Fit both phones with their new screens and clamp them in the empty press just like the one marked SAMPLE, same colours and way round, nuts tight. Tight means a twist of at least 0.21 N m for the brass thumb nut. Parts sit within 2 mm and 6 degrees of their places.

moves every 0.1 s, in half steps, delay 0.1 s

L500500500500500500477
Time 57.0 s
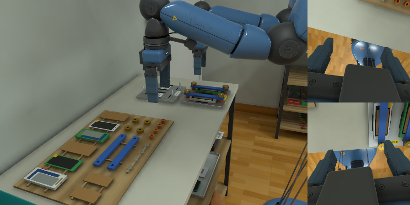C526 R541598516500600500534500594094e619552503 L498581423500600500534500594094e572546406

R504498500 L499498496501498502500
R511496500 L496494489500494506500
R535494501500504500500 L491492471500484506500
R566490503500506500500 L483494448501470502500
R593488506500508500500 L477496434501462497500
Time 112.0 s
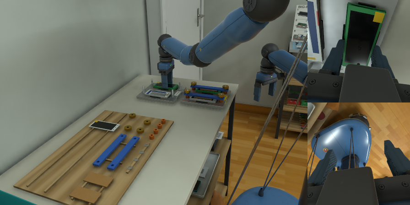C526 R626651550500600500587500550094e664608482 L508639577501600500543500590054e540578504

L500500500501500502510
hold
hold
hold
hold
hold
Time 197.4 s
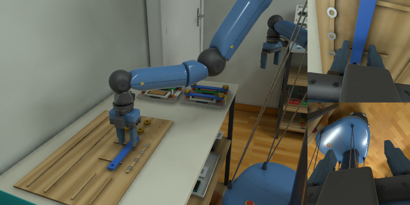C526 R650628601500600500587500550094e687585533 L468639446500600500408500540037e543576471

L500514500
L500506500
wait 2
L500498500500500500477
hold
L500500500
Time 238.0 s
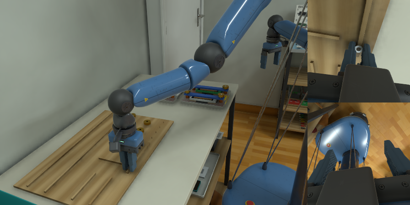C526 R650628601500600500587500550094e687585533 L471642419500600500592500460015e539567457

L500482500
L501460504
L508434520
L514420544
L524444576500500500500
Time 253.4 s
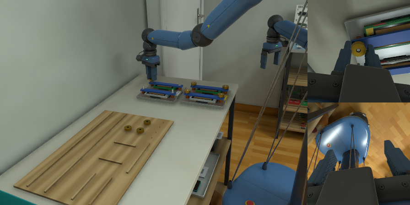C526 R650628601500600500587500550094e687585533 L488633587500600500557500418029e546565533

L500500500500616500500
L500500500500612500500
L500500500500594500500
L500500500500570500510
L500500500500538500507
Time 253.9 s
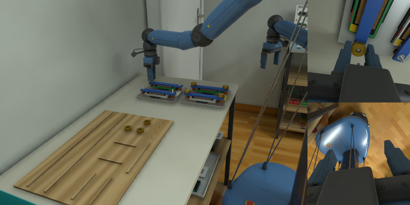C526 R650628601500600500587500550094e687585533 L488633587500600500463500407029e546565533

hold
L500500500500502500500
hold
hold
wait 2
L500500500500472500500
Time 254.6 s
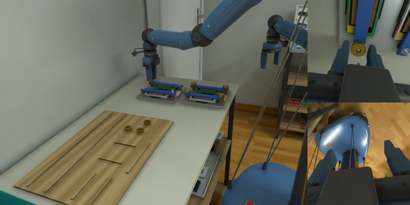C526 R650628601500600500587500550094e687585533 L488633587500600500453500412036e546565533

L500500500500442500500
L500500500500416500500
L500500500500396500500
L500498500500386500500
L500498500500384500500
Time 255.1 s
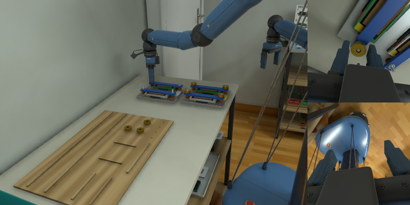C526 R650628601500600500587500550094e687585533 L488633587500600500511500401036e546565533

L500500500500384500500
L502500499500386500500
L502500499500386500500
L500500500500384500500
L500500500500384500500
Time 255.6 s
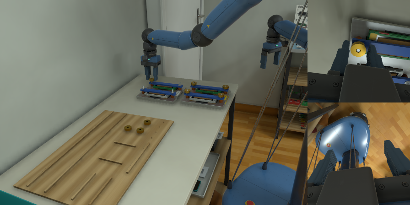C526 R650628601500600500587500550094e687585533 L488633587500600500593500464036e546565533

L500498500500386500500
L499500498500384500500
L500500500500384500500
L500500500502384499500
L500498500502384499500
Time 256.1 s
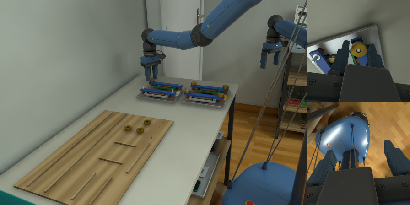C526 R650628601500600500587500550094e687585533 L488633587500600500574500567036e546565533

L501498497500384500500
L500500500500384500500
L500500500500386500500
L500498500500386500500
L500500500500384500500
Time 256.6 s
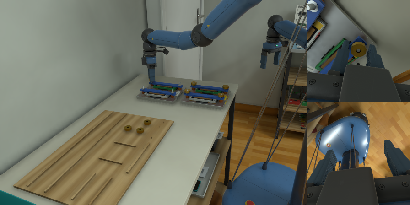C526 R650628601500600500587500550094e687585533 L488633587500600500474500597036e546565533

L500500500500384500500
L500498500500384500500
L502498499500384500500
L500500500500384500500
L500500500500388500500
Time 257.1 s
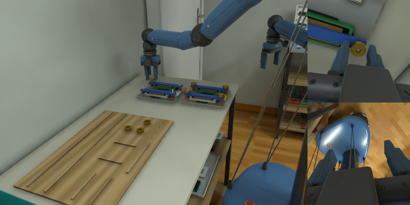C526 R650628601500600500587500550094e687585533 L488633587500600500402500520036e546565533

L500500500500406500500
L502500499500430500485
L500500500501462502500
L500500500501488502500
L500498500500498500500
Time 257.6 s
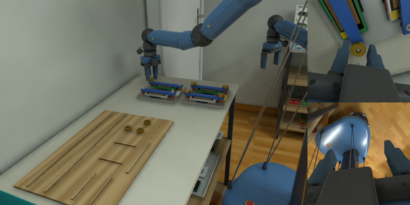C526 R650628601500600500587500550094e687585533 L488633587500600500415500447036e546565533

L500498500500506500500
L500498500500528500500
L500498500500554500500
L500498500500584500500
L500498500500606500490
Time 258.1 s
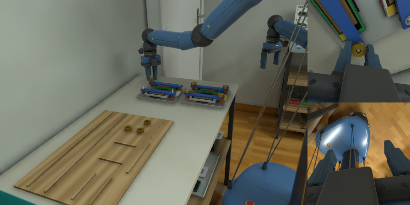C526 R650628601500600500587500550094e687585533 L488633587500600500406500466029e546565533

L500498500500614500500
L500498500500616500500
L500498500500614500500
L500498500500616500500
L500498500500616500500
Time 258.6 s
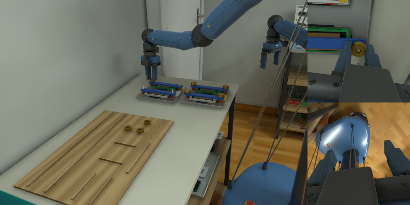C526 R650628601500600500587500550094e687585533 L488633587500600500424500564028e546565532

L500498500498616501500
L500498500498616501500
L500498500500616500500
L500498500500616500500
L500498500500614500500
